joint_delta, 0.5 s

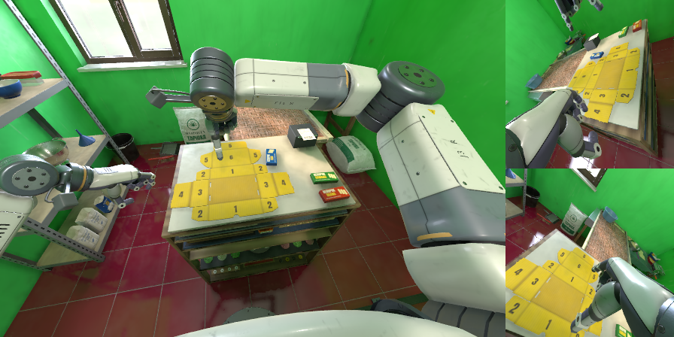R joints 104 17 -85 104 -112 93 -95, 528 24 280, 0 0 -100, 100 0 0, 72, tips 15 -12 123, 15 105 124, 6 44 74, -10 40 66, -21 39 59. L joints 19 58 -6 119 82 -77 -14, 471 274 152, 3 -9 -100, -68 73 -9, 26, tips 16 -18 108, 16 -74 107, 6 -44 73, -10 -40 66, -21 -39 59. Torso joints 720. Base. Head -9 46. Camera 130 -12 573, 69 -10 -72, -15 -99 0

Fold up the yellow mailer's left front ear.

Rt500500500i500500500m500500500r500500500l500500501 L557412396433555473284502t500500499i499497501m500500500r500500501l500500501 E501500
